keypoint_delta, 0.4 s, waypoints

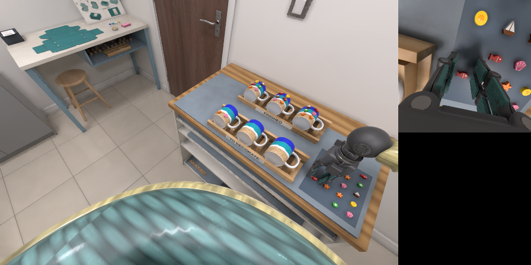R 465 606 255, -1 100 1, 72 1 -70, 34. Base. Camera 1437, 0 80 61, 100 0 0

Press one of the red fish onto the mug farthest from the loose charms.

R499505500525500476476499523 B500500500
